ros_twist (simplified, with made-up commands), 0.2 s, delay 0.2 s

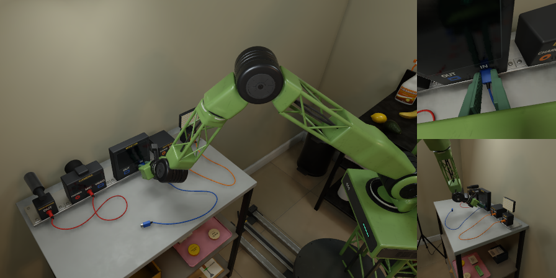R 1020 -126 41, 57 -60 -56, -73 -69 0, 18. Base. Camera 798 797 1000, -3 -76 -65, -100 -2 7

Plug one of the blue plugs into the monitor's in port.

twist: {linear: {x: -0.002, y: 0.008, z: 0.000}, angular: {x: 0.00, y: 0.00, z: 0.00}}
gripper: {position: 0.034}
cmd_vel: {linear: {x: 0.001, y: -0.001}, angular: {z: 0.00}}
